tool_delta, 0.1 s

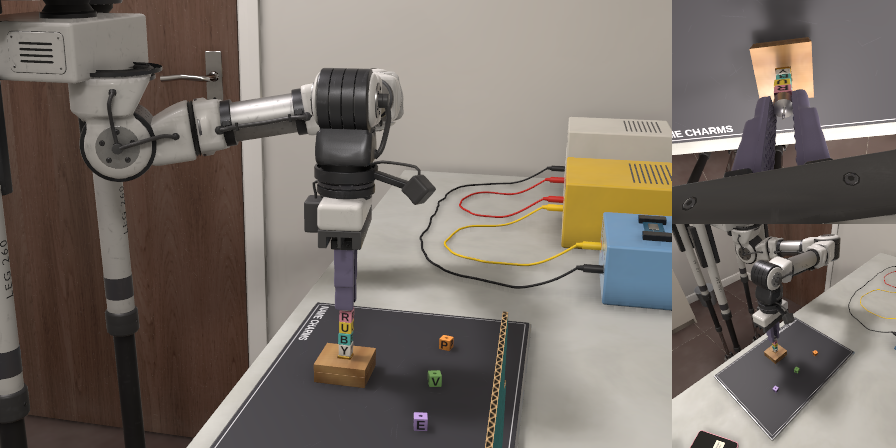R 11 371 937, 0 100 -1, -14 -1 -99, 15. Camera 482, 0 29 96, 100 0 0

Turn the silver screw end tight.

R500500500500501555485
